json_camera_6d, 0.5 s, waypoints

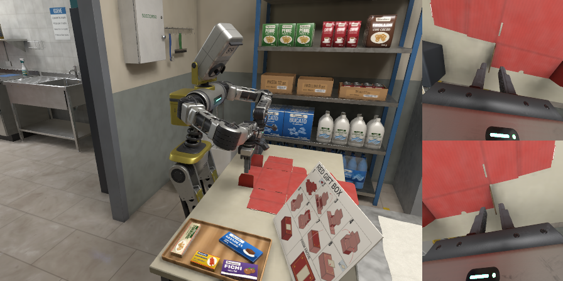R 173 136 1292, 0 93 37, -35 34 -87, 27. L 255 53 1501, 1 93 36, -35 34 -87, 27. Base. Camera 700, 0 -93 -36
{"right": {"position": [0.173, 0.136, 1.292], "rotation": [0.938, 0.124, -0.325, -0.348, 0.345, -0.872], "gripper": 0.027}, "left": {"position": [0.255, 0.053, 1.501], "rotation": [0.936, 0.121, -0.330, -0.351, 0.340, -0.873], "gripper": 0.027}, "base": [0.000, 0.000, 0.000]}

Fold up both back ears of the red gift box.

{"right": {"position": [0.256, 0.176, 1.212], "rotation": [0.937, 0.122, -0.326, -0.348, 0.344, -0.872], "gripper": 0.027}, "left": {"position": [0.377, 0.056, 1.515], "rotation": [0.936, 0.120, -0.329, -0.351, 0.340, -0.873], "gripper": 0.027}, "base": [0.000, 0.000, 0.000]}
